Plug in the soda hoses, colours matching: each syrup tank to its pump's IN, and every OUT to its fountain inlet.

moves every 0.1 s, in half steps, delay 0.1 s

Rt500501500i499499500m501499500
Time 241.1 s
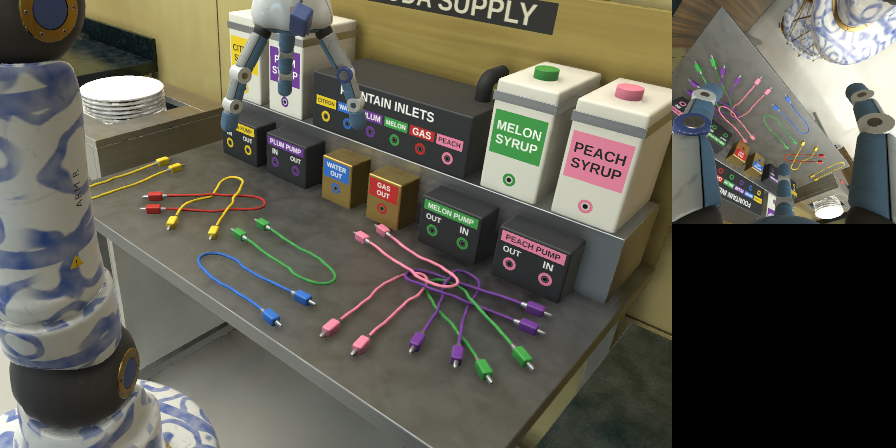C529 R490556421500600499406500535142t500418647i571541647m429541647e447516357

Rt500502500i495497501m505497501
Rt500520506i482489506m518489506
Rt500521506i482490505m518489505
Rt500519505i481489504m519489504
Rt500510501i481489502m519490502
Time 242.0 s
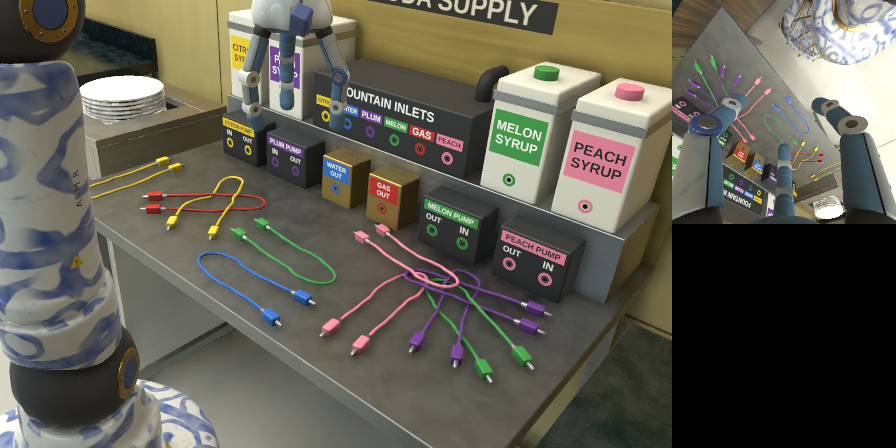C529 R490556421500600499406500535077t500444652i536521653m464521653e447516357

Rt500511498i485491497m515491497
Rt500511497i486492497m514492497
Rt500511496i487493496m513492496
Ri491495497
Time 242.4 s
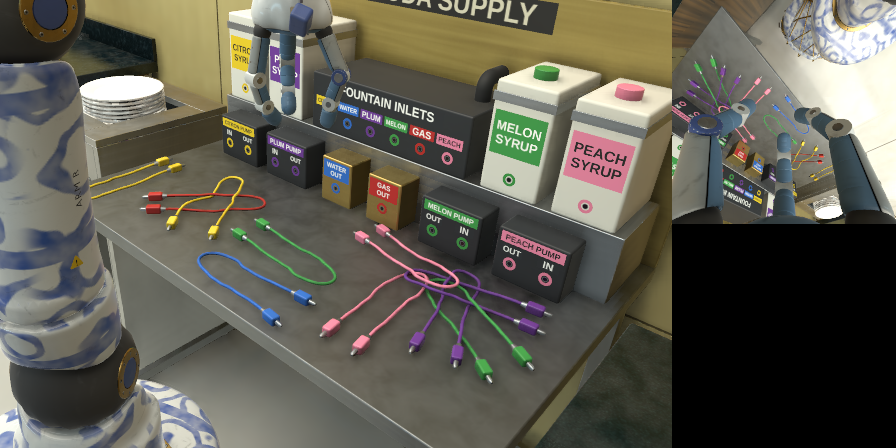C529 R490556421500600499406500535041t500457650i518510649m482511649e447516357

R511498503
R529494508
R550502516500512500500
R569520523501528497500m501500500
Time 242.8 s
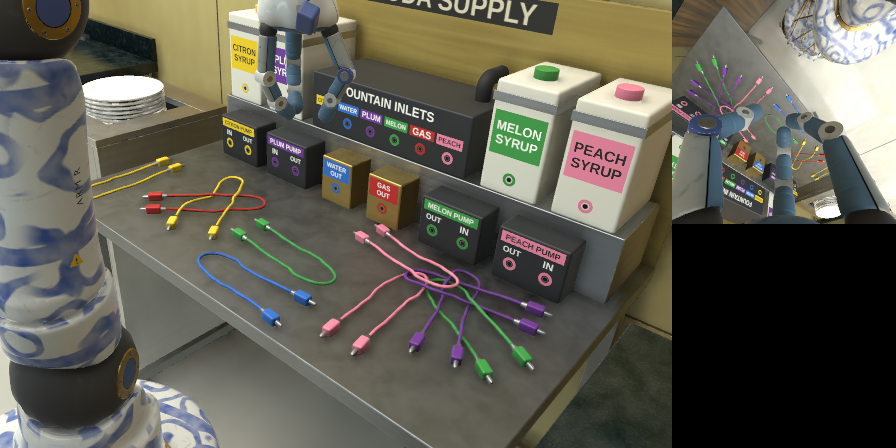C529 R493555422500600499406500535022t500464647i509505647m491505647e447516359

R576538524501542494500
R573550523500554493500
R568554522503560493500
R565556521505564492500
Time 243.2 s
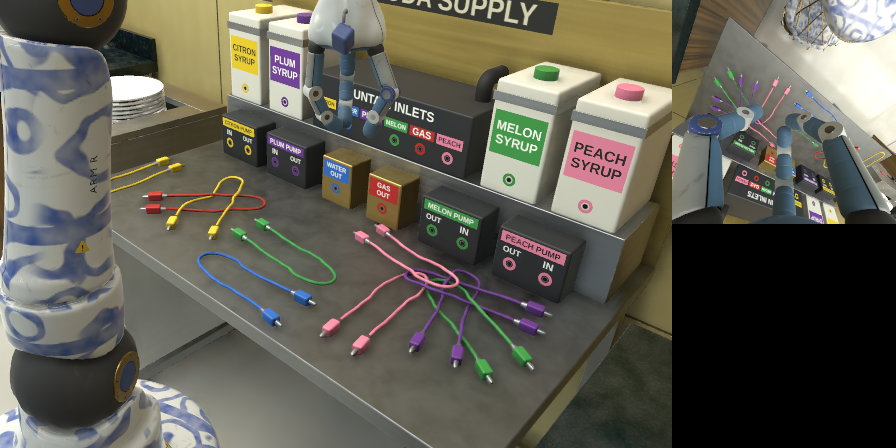C529 R508562426502600499420502560022t500464647i509505647m491505647e450517371

R561558519505566492500
R557560519505566492500
R557560519506566491500
R555562517506566491500
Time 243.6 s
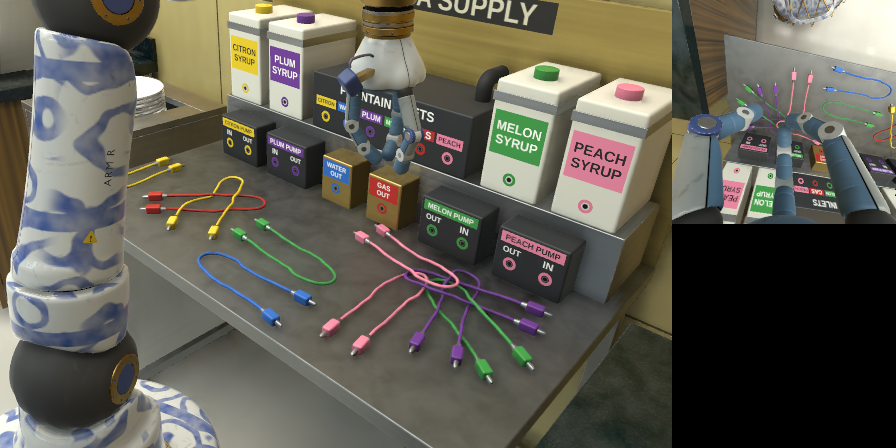C529 R521574431507600500457503590022t500464647i509505647m492505647e454519380

R555566517507562493500
R557570519509560492500
R561578519507550493500
R562586520507538496500
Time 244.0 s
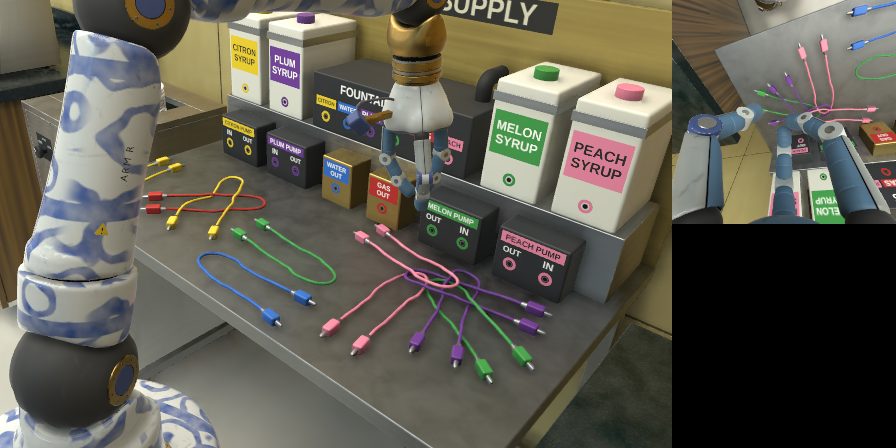C529 R533588434512599500502500600022t500464647i509505647m492505647e458523389

R562596520505522497500e538540561
R559600520
R551594518501502497500
R542584514
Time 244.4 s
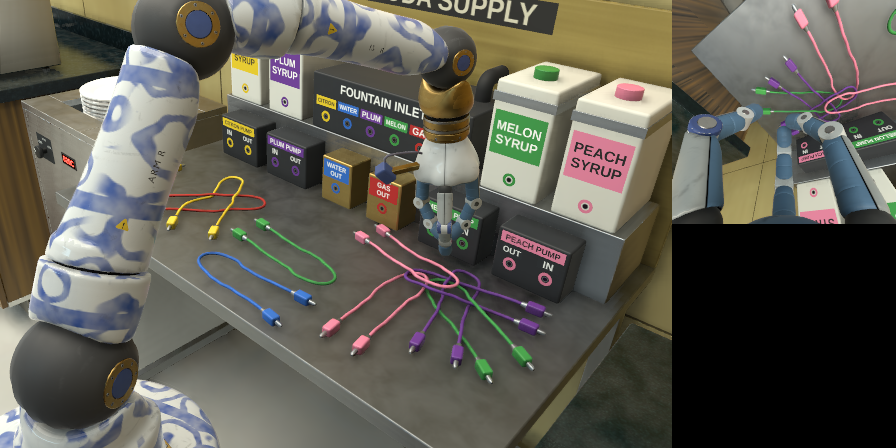C529 R546608438514599500520497598022t500464647i509505647m492505647e466531402

R529564508
R516540507
R507520503
hold
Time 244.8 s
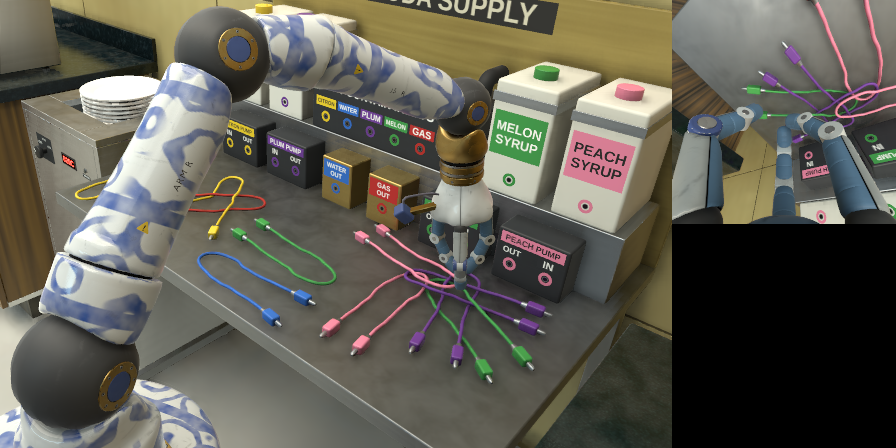C529 R553622440514599500521497598022t500464647i509505647m492505647e473538407

hold
hold
hold
B501500499
B505502490
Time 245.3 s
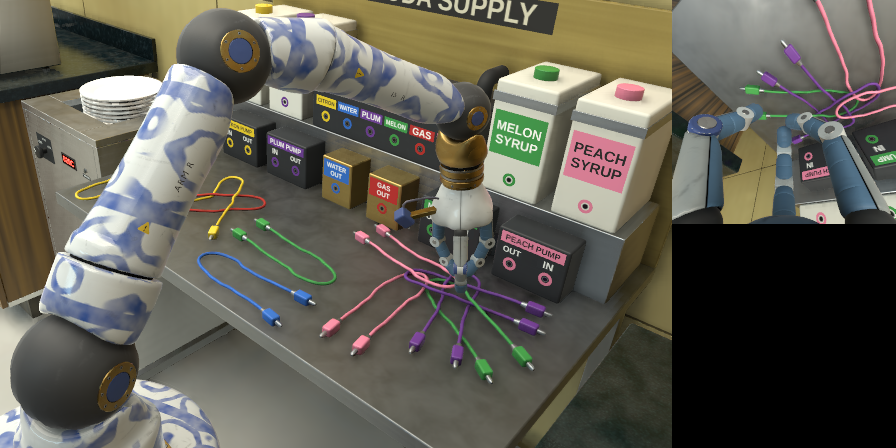C529 R553623440515599500520497598022t500464647i509505647m492505647e473538408

B514506474
B523509457
B530511445
B535512436
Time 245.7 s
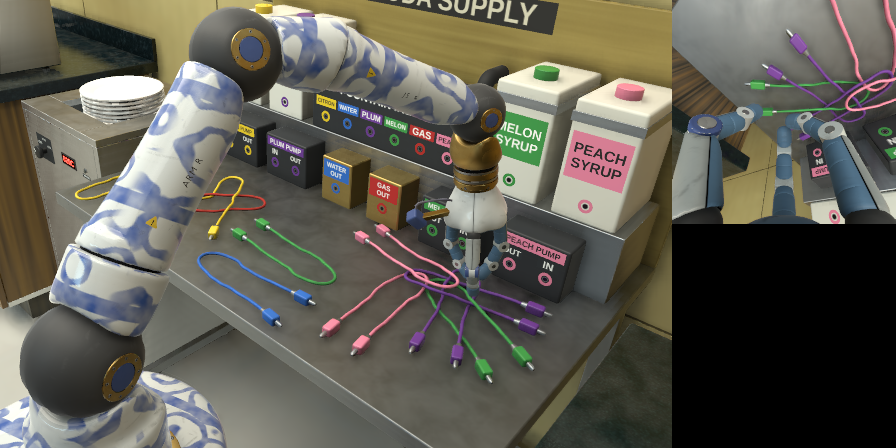C529 R560623438515599499527497596022t500464647i509505647m492505646e477538411

B537513432
B536512433
B532511440
B526509451
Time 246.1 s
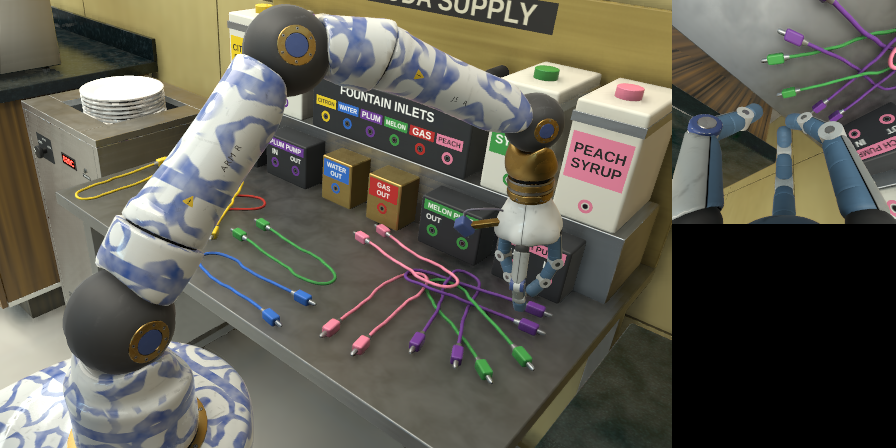C529 R576623429514599496546497589022t500464647i509505647m492505647e490538418

B518507466
B509504483
hold
hold
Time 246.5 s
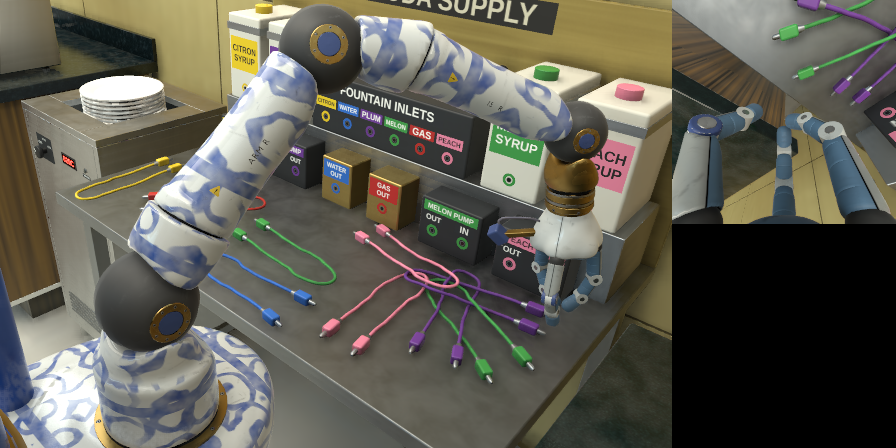C529 R585623422514599495555497584022t500464647i509505647m492505646e498538421

hold
hold
R488498519
R477498540500498500500
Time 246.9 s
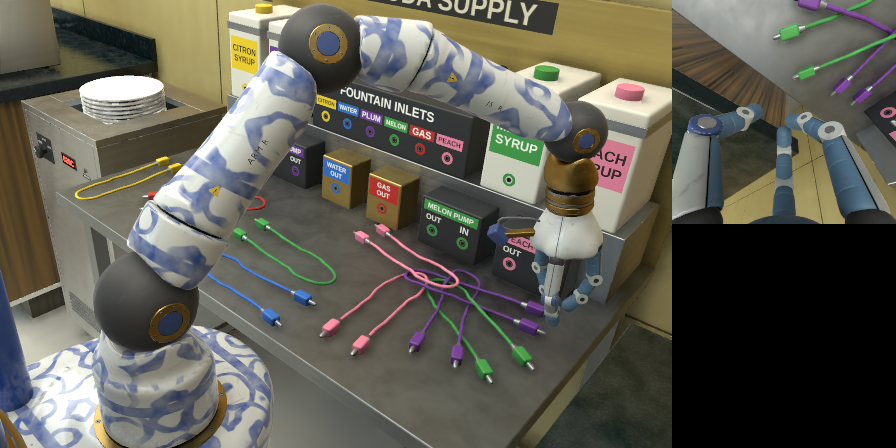C529 R585623422514599495555497584022t500464647i509505647m492505647e498538421

R464498565500486500500
R455498584500474500500
R445498597500464500500
R443500603502458501500
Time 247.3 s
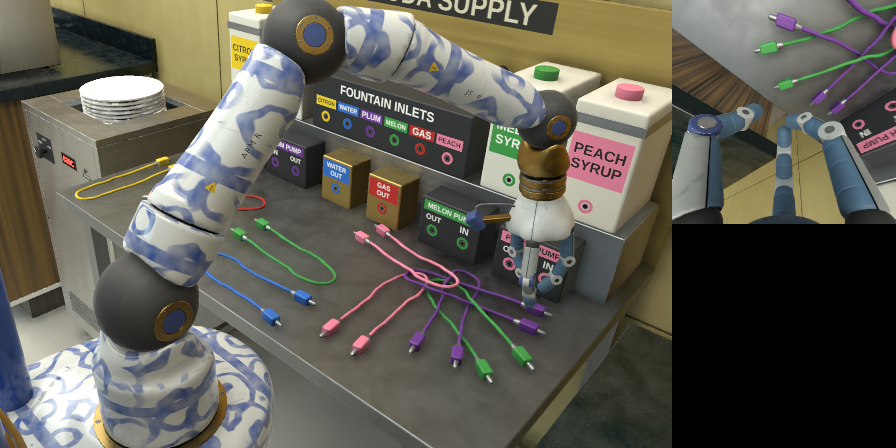C529 R578623435514599496546497589022t500464647i509505647m492505646e492535423

R443500607502464501500
R442500609502474501500
R445498597500486500500e471506533
R456500579
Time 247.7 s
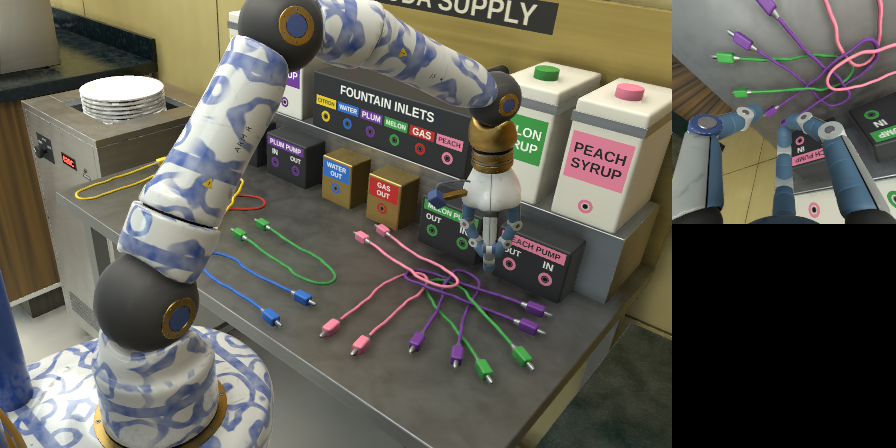C529 R565623458515599500522496597022t500464647i509505647m492505647e485534427

R469500554
R483500532
R492500514
hold
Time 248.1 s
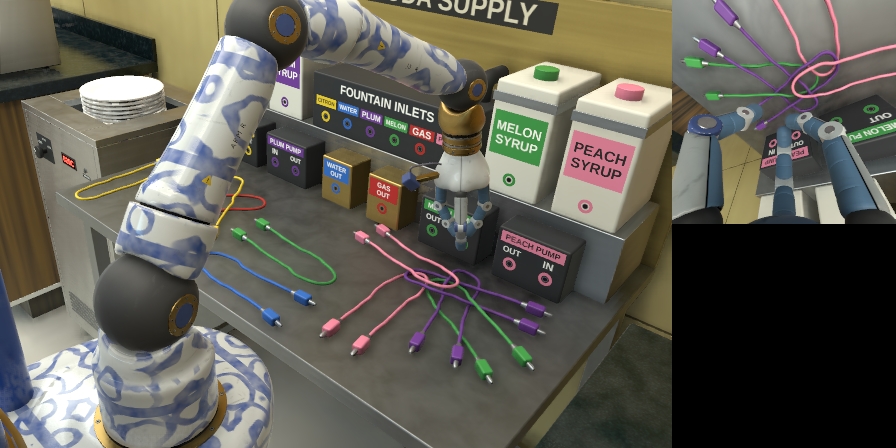C529 R559623470515599500520497598022t500464647i509505647m492505647e482536432

hold
hold
hold
R478502499
R454506498498502499500
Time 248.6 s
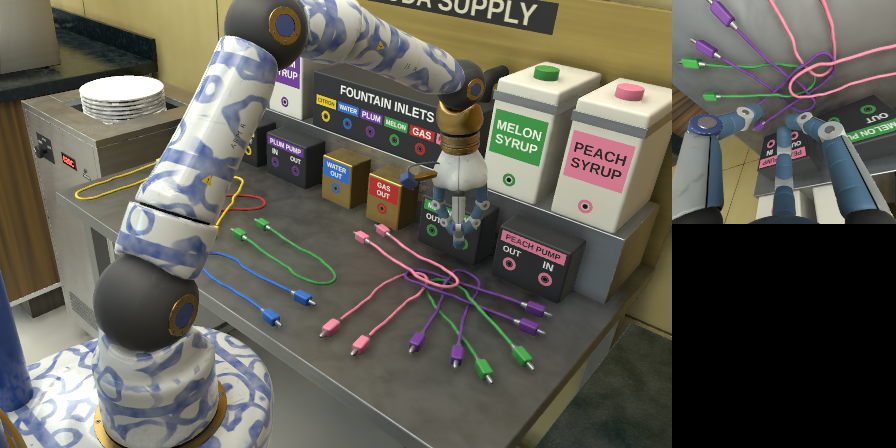C529 R558623471515599501520496598022t500464647i509505647m492505647e481536433

R424512498493512492500
R403518500489524484500
R387522501485536476500
R382524502482542471500e388498526
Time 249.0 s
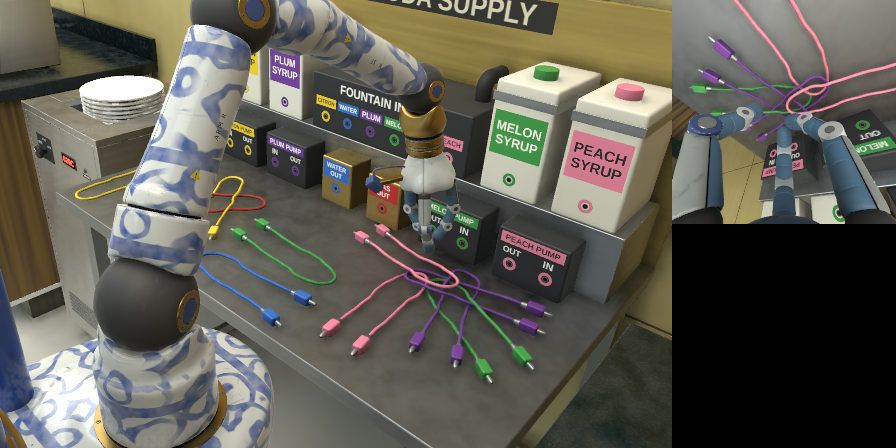C529 R544626471520598495529499596022t500464647i509505647m492505647e470531431

R380528500482542467500e382514534
R377532501485538466500e382524532
R377536498491528476500e396526520
R378538499494516485500
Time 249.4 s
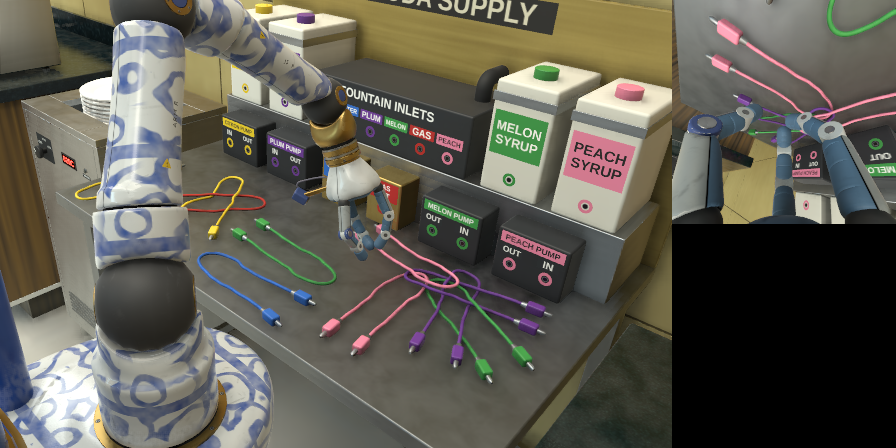C529 R518631470538589476555499584022t500464647i509505647m492505646e445532436

R394540498496508495500
R417540498
R450536497
R474528498
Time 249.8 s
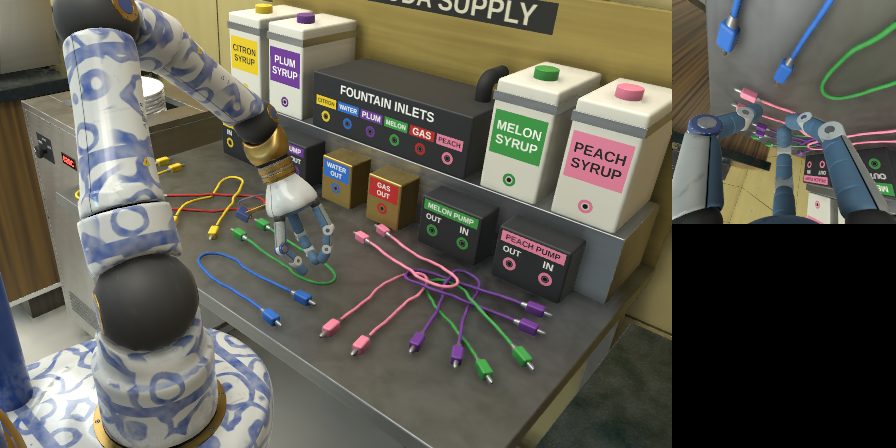C529 R496639470542586471561496579022t500464647i509505647m492505646e430536437

R490516500
hold
R500500500500500500500
hold
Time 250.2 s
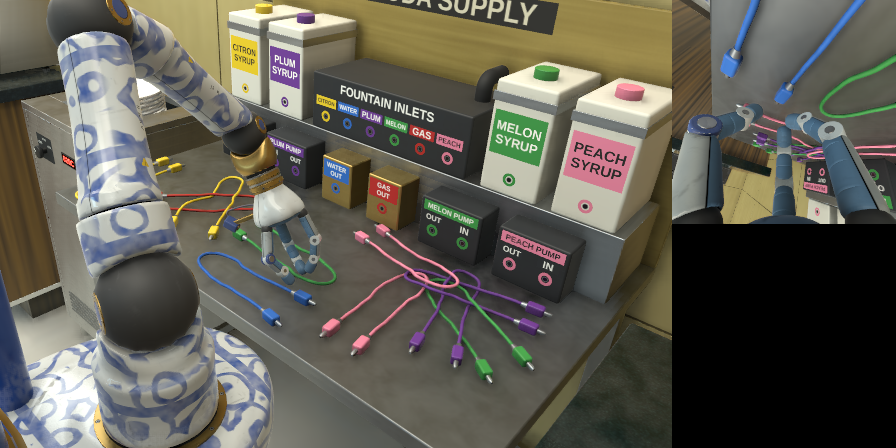C529 R493643469542586471561497579022t500464647i509505647m492505646e429537438

R500500500
R500512503
R500528507
R500542507498502499500
R499548504
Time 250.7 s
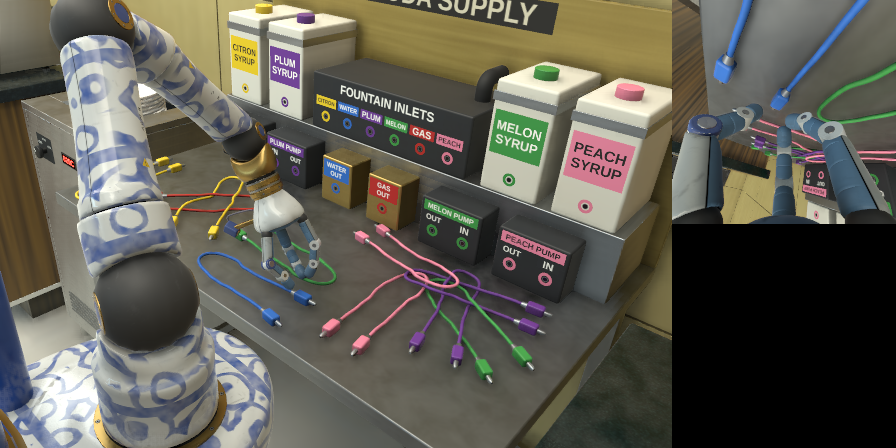C529 R493647470542586471561497579022t500464647i509505647m492505646e428539440

R500536503
R500522500
hold
R500502500
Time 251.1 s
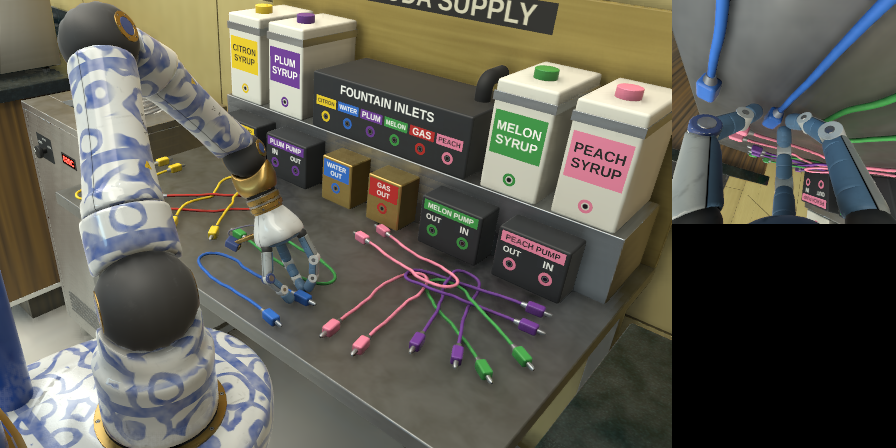C529 R493654471543585470562497579022t500464647i509505647m492505646e428544445

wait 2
R500504500t500505500i496497500m504497500
R500506500
R500504500t500505500i496497500m504497500
Rt500505500i496498500
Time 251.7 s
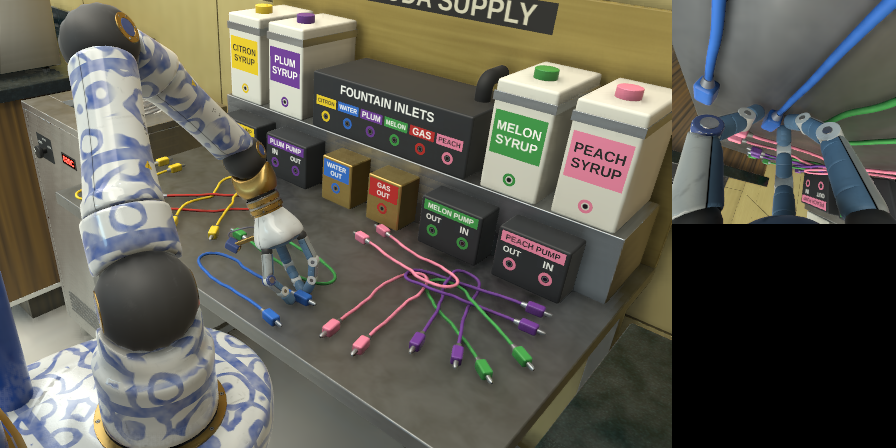C529 R493655471542585470562497579016t500468647i507504647m493504647e428545446

Rt500505500
R501498498t500506500
R500480500t500510496i486492490m516492490
R500456503t500520491i475486479m527486479
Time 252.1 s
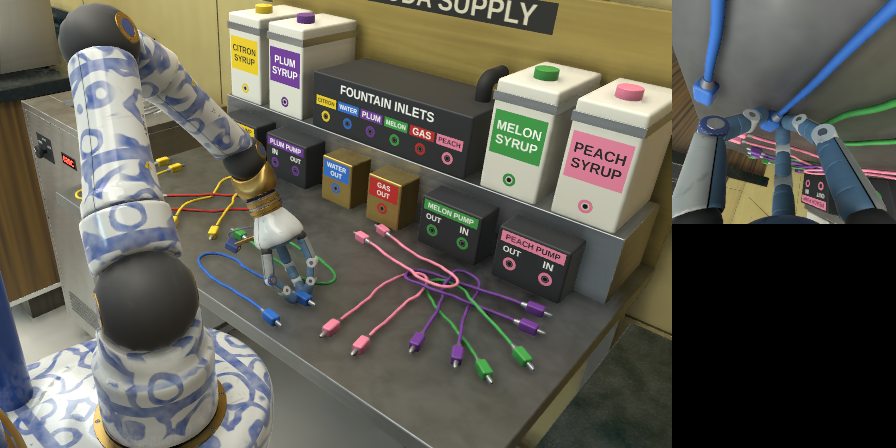C529 R493655471542585470562497579013t500472647i506503648m493503648e428545446

R500428507t500520490i474485478m528485478
R498404513t500520491i474486479
R496388522t500523490i471484476m530484475e502462454
R491382528t500525488i468483472m533483471e503468460
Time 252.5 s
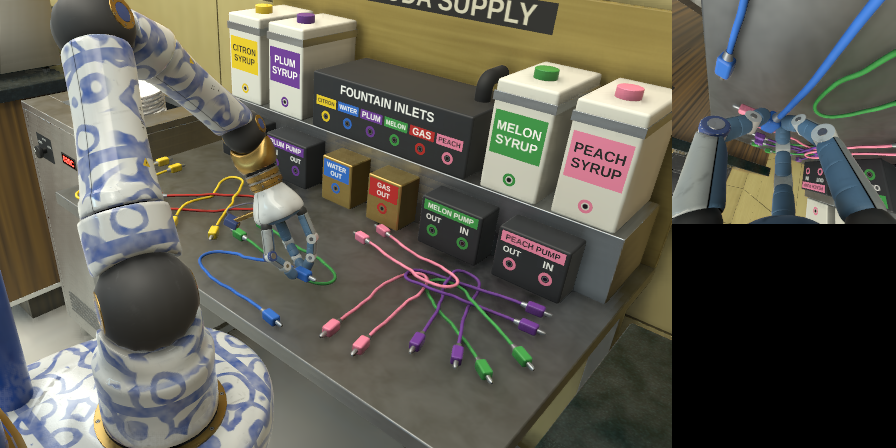C529 R492641473542586470562497579009t500474646i505502647m494502647e429537438

R486384539t500528486i466481467m535481467
R479392549498496499500
R470418560501478506500
R464446565500458513500t500527486
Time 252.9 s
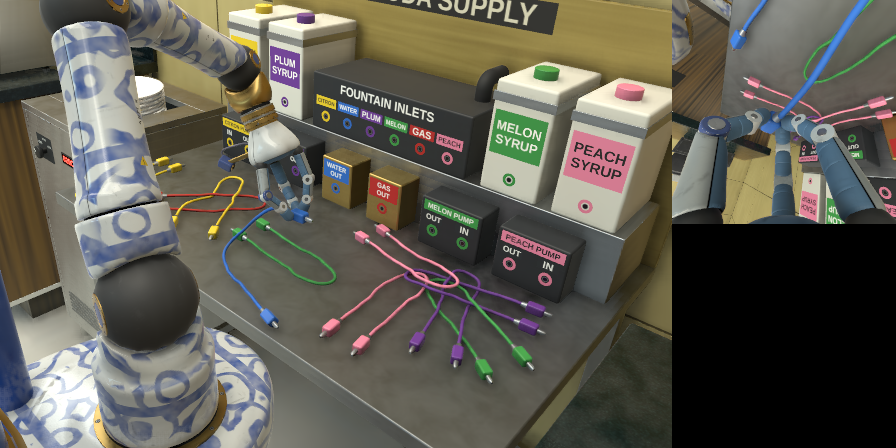C529 R489617481542586471561497579008t500474646i504502647m495501647e430531431

R467474565502442517500
R470498560504432515500
R474514555506428512500
R479522552507426508500
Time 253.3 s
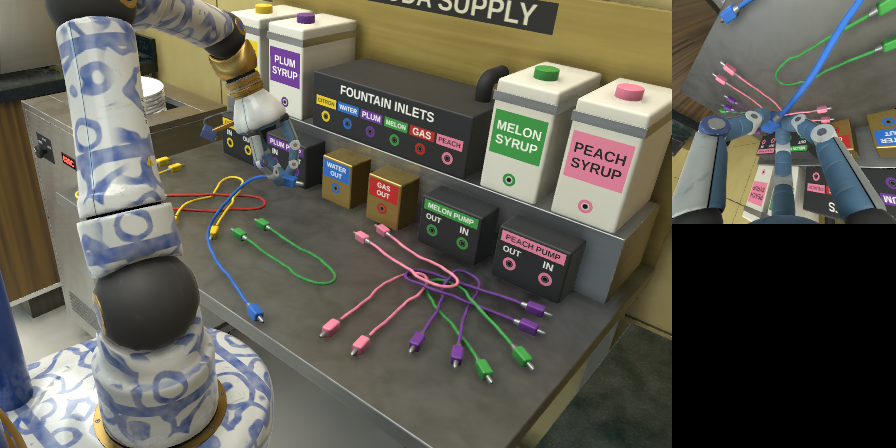C529 R482610495541590489526501597008t500474646i504502647m495501647e434529428

R486528549508426503500
R490534547507426500500
R493540547509426494500
R497544548510428490500
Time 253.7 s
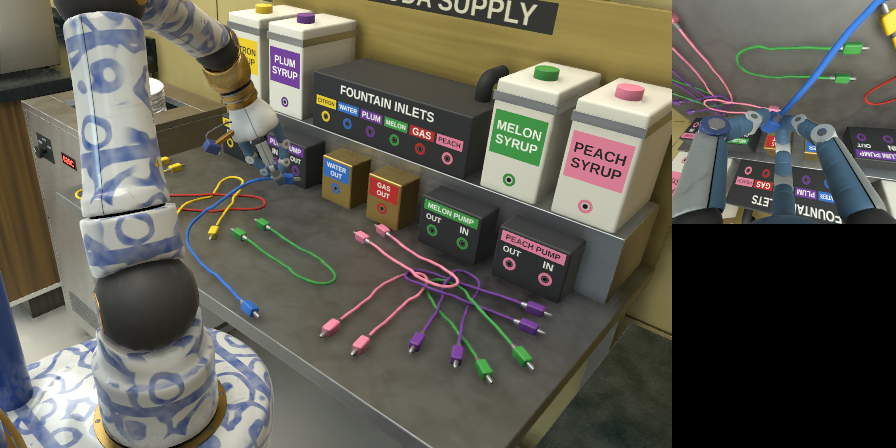C529 R479616507537592514472497596008t500474646i504502647m495501647e438526425

R501552553511432486500
R507562560511442486500
R515574571507464490500
R523584580
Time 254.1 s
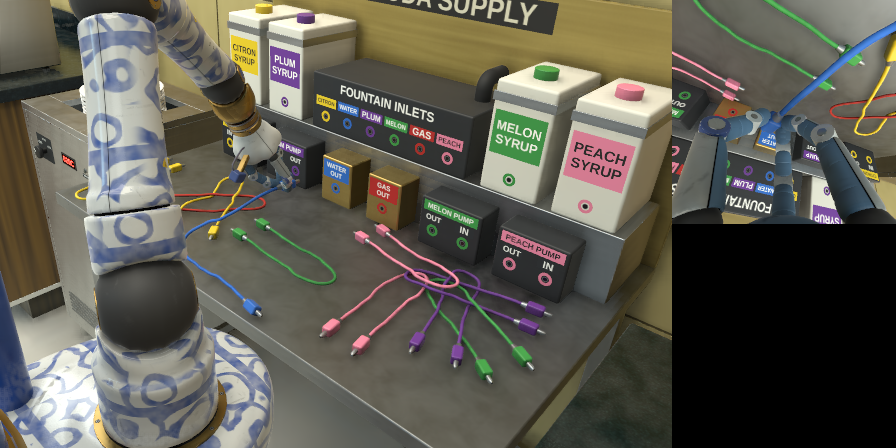C529 R479627519533587537430496571008t500474646i504502647m495501647e441528430

R533586582
R543580582e528578586
R551560573502500501500e536570569
R549538561e537556550
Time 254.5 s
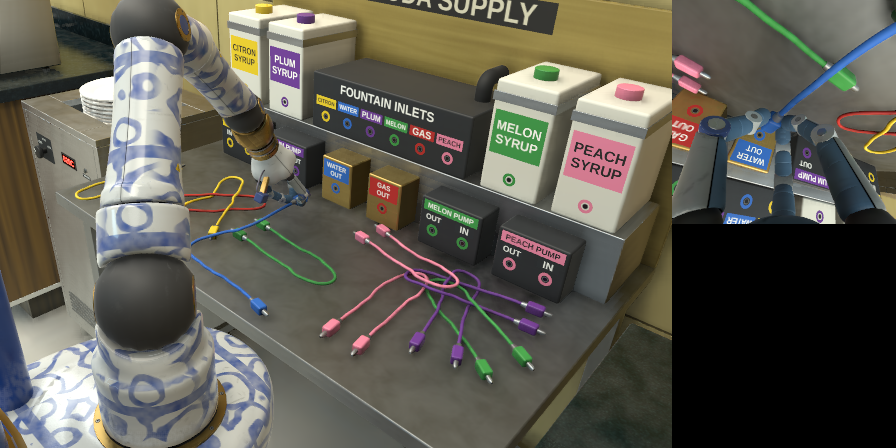C529 R485644536532586540426497567008t500474646i504502647m495501647e445543448

R538518543
R525508526
R512502511t500525488i468483471m533483471
Rt500519492i474486479m527486479
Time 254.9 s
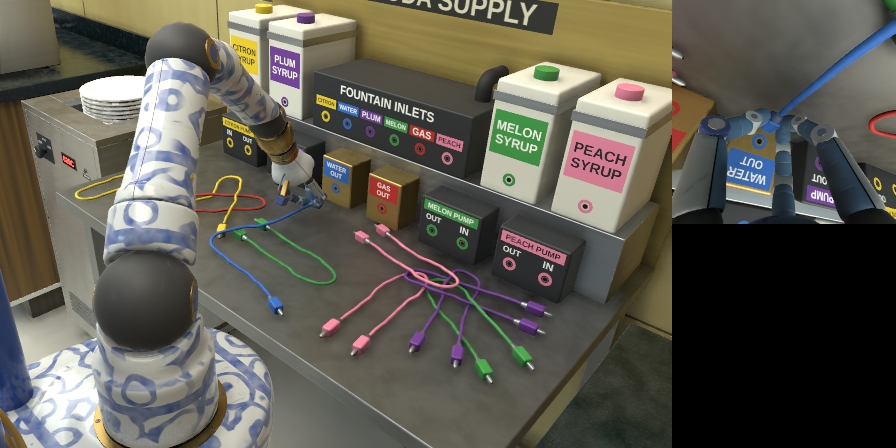C529 R493650546532586540426497567008t500474646i504502647m495501647e451552456

hold
hold
hold
hold
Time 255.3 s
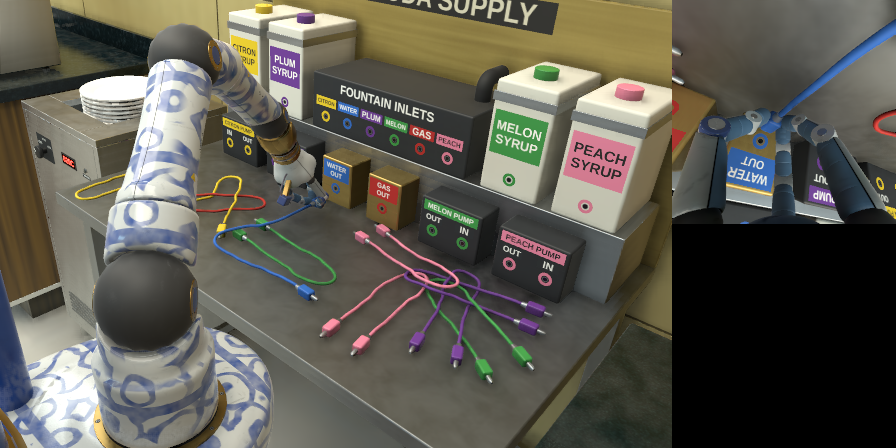C529 R494650547532586540426497567009t500474646i504502647m494502647e451552456

hold
hold
R504490511498494503500
R509480522495492504500
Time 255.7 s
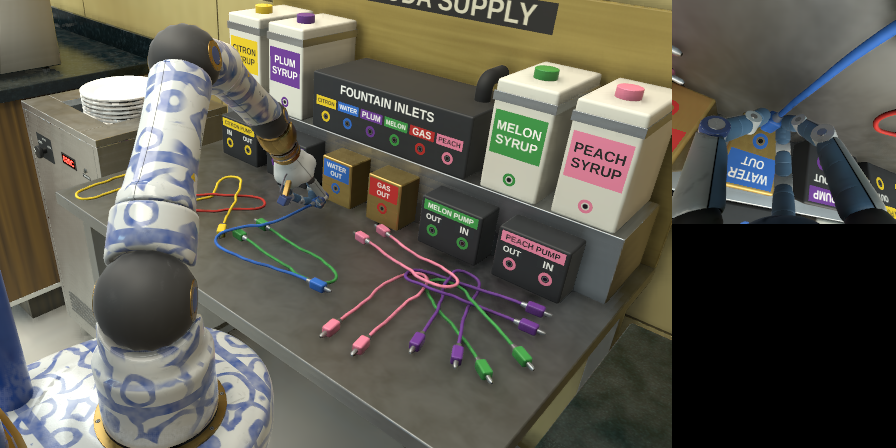C529 R494650547532586540426497567009t500474646i504502647m494502647e451552456

R516484522495494504500
R514494518
R514498515
R510498513
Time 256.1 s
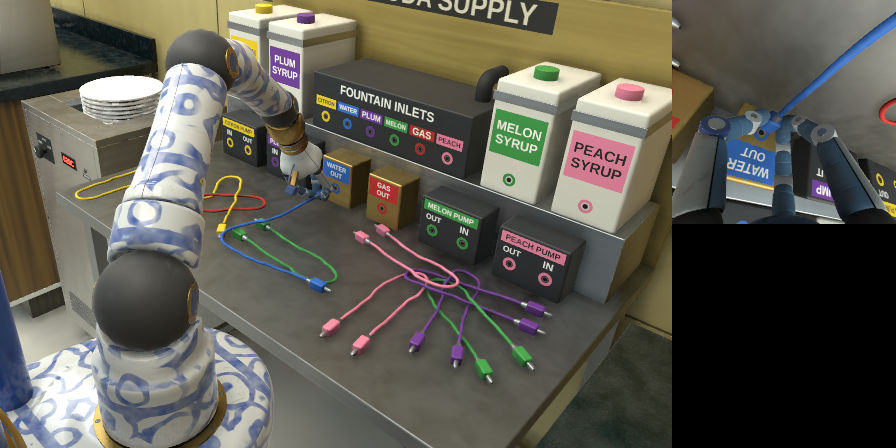C529 R496647551528588539423497564009t500474646i504502647m494502647e457554458

R510500513
R512500511
R513498512
R513498512
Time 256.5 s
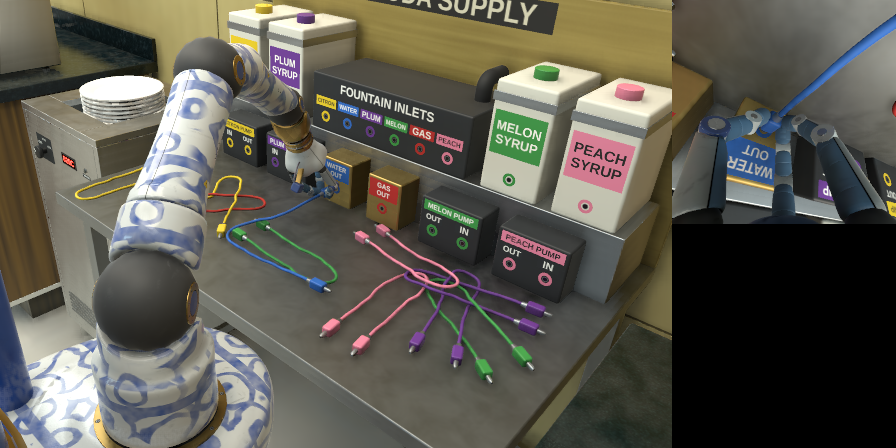C529 R498647554528588539423497564009t500474646i505502647m495502647e459557459

R518500516t500522490i471484475m530484475
R518500519503500500500t500525488i468483471m532483471
R518500519t500528486i465482467m534481467
R516502515
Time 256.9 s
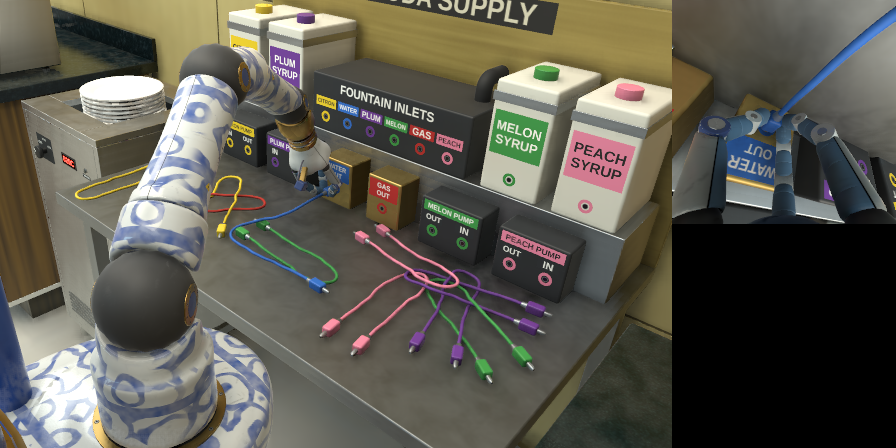C529 R500647556528588539423497564008t500474646i506501647m496502647e461559460

Rt500527486
hold
R506498505
R498498499
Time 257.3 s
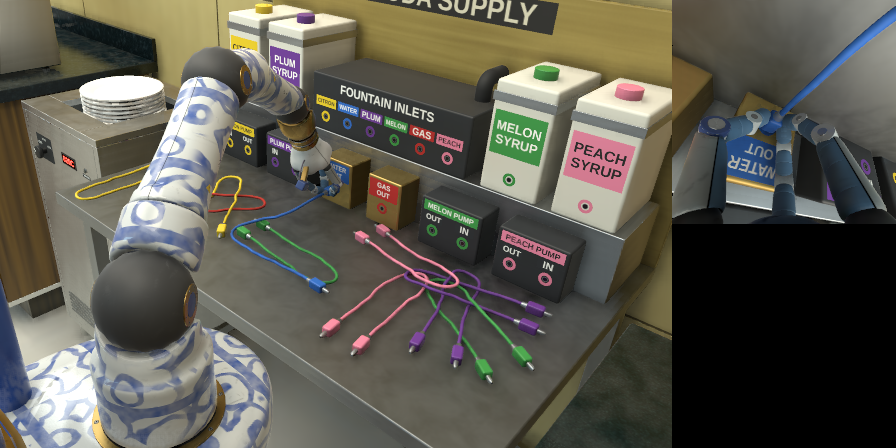C529 R500647556528588538424496564008t500475645i506502647m496502647e461560461

R500498497
Ri465481467
R503498500
hold
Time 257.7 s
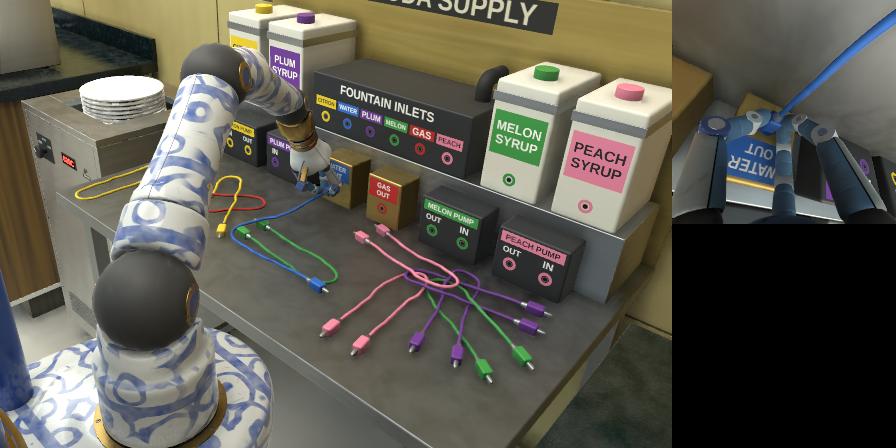C529 R500647556528587539423496564008t500475645i505502647m496502647e461559460

Rt500508496i479489484m520489484
Rt500484500i503503500m496503500
Rt500485499
Rt500484499
Rt500495500
Rt500504501i502500499m498500499
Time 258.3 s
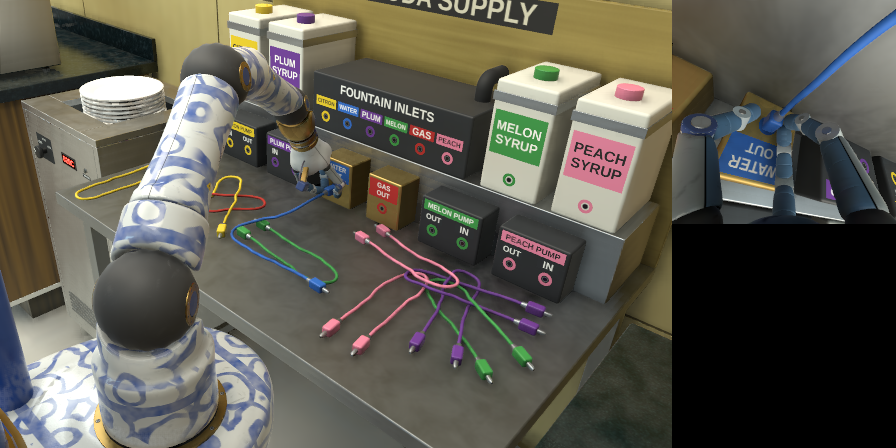C529 R500647556528587539423496564023t500460645i508505647m492505647e461559460

Rt500507501
Rt500506501i501500500m499500500
hold
hold
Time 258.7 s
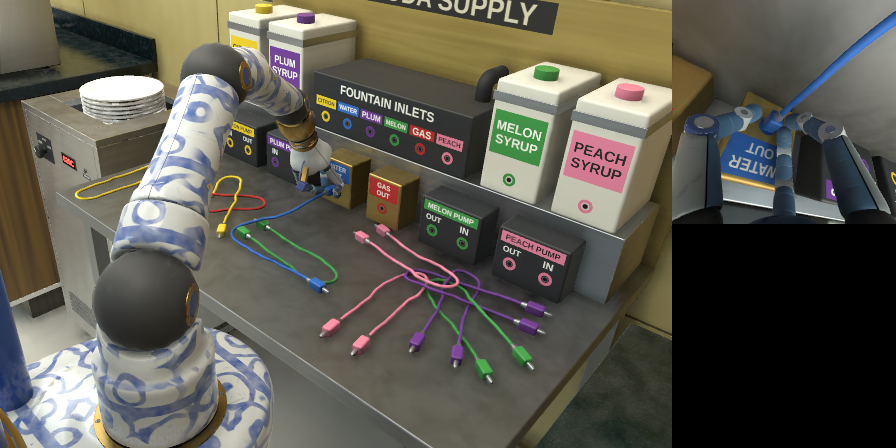C529 R500647556528587540423496564022t500464646i509505646m491505646e461559460

Rt500501500
hold
R500500500
R498496499
R491482496m501500500
R482464487499502502500t500499500
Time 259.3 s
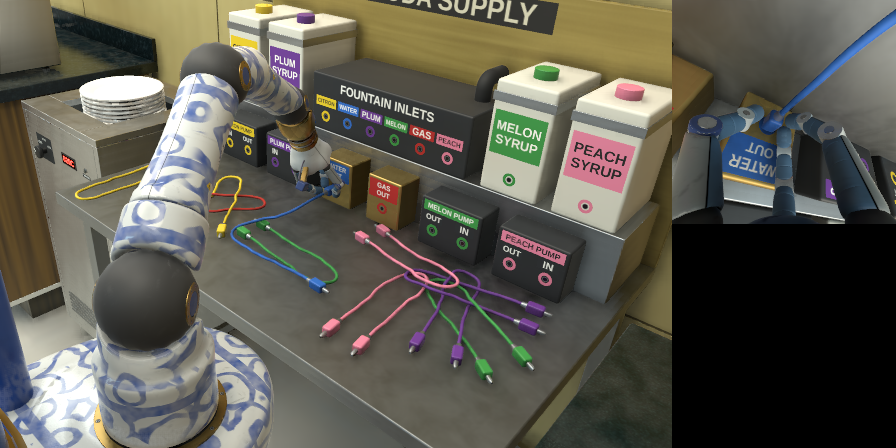C529 R500647556528587539423496564021t500466646i509505647m491505647e461558460

R466452465498510506500
R456448442496520512500
R469452417492530517500
R491462398489536522500
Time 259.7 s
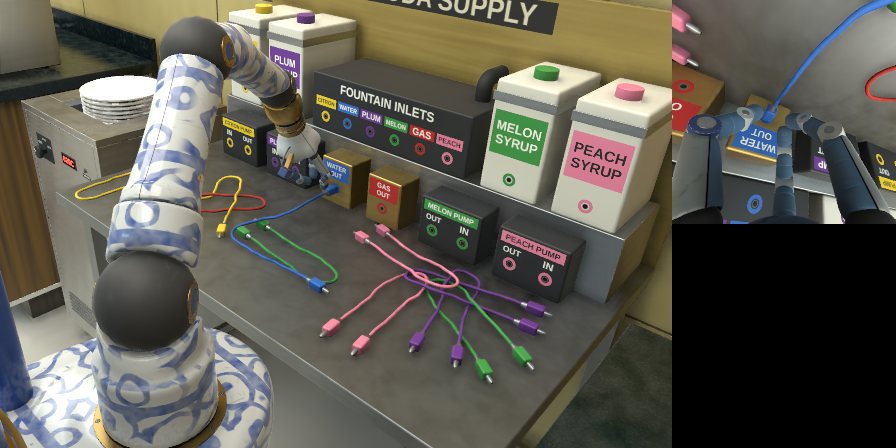C529 R493637547527589536430493571021t500465646i509505647m492505647e456549454

R508468392488542523500
R520470393489546522500
R526470395487548520500
R529470394486546519500
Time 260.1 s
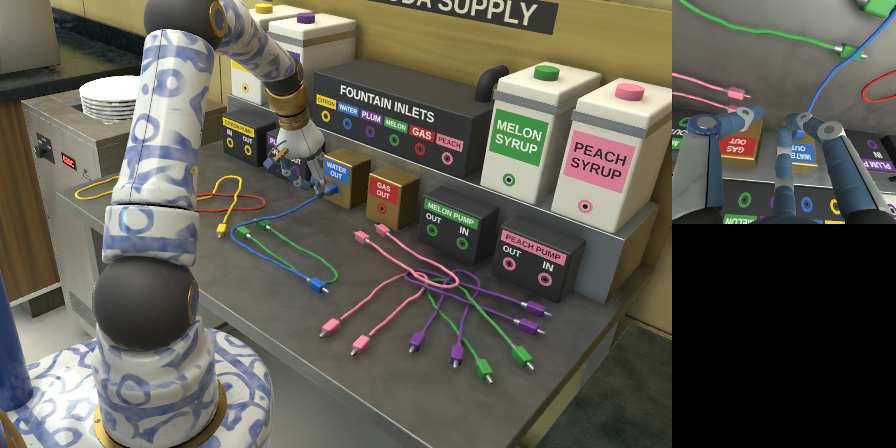C529 R495630524521595522457489590021t500465646i509505647m492505647e456536442

R534470393485544516500e503468455
R536470392488540513500
R536470387488532509500
R539468384491522506500
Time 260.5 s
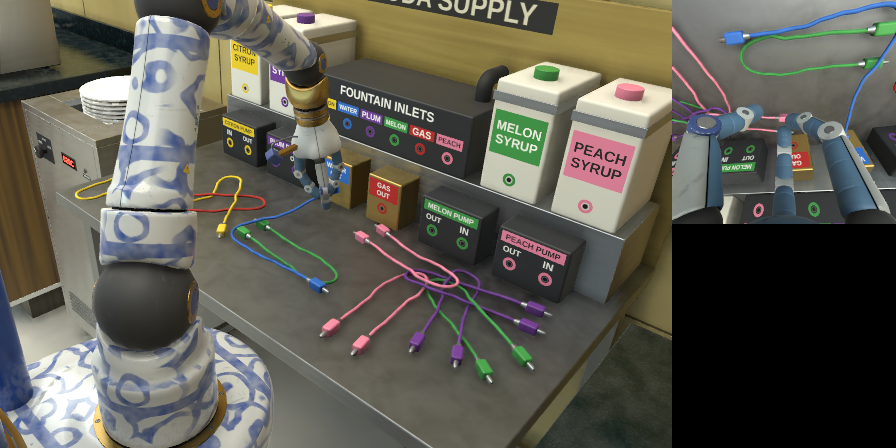C529 R501623501515598509487493599021t500465646i509505647m492505647e457528431

R540468383
R539468384
R535472396
R529478414
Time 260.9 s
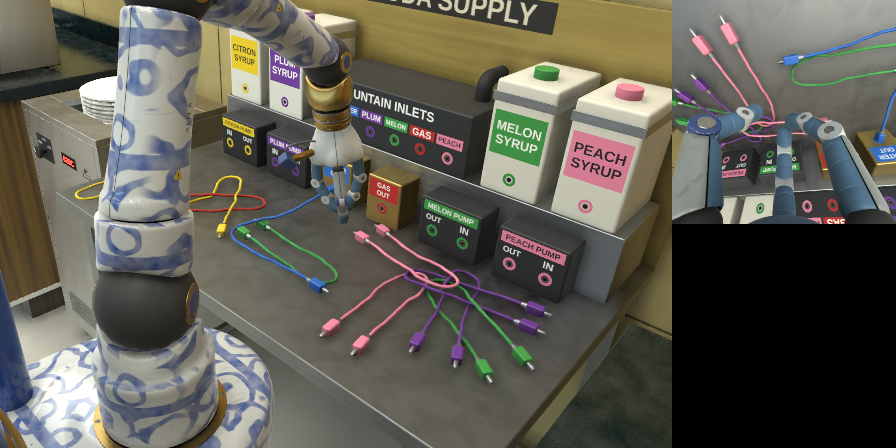C529 R509617476514599506494495600021t500465646i509505647m492505647e459521414

R520486443497502500500
R513492465
R506496485
R502498494
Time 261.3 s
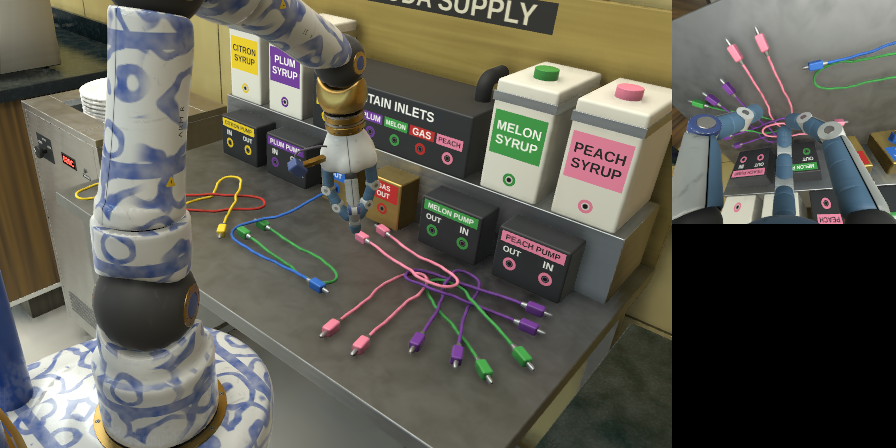C529 R513614465514599505495496600021t500465646i509505647m492505647e459518404

hold
hold
hold
B500506500
B501516500
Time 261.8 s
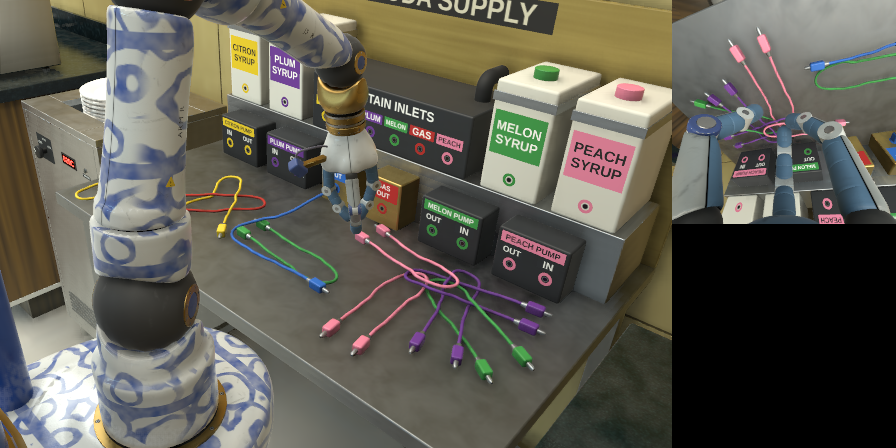C529 R513614465514599504495496600021t500465646i509505647m492505647e459518404

B502528500
B503537500
B503544500
B503547500
